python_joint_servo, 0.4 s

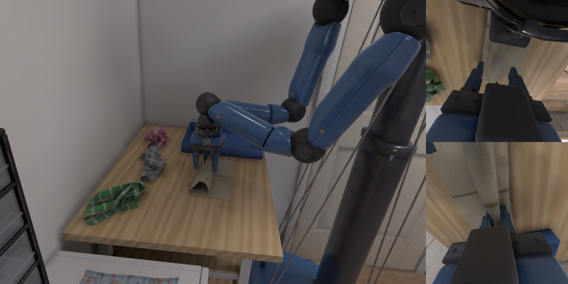R joints -14 5 95 0 -100 -65, 453 -119 30, 0 1 -100, 98 -18 0, 18. L joints -29 16 89 0 -107 -71, 469 -3 80, -2 1 -100, -98 18 3, 57. Torso joints 780. Base. Camera 480 828 583, -3 -90 -44, -100 0 6
right.servo_j([-0.249, 0.079, 1.664, 0.007, -1.742, -1.143])
right.gripper.move(0.018)
left.servo_j([-0.509, 0.279, 1.558, 0.006, -1.863, -1.239])
left.gripper.move(0.057)
torso.move(0.780)
base.move(0.000, 0.000, 0.000)

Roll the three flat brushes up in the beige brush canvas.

right.gripper.move(0.015)
left.servo_j([-0.512, 0.259, 1.513, 0.001, -1.784, -1.238])
left.gripper.move(0.051)
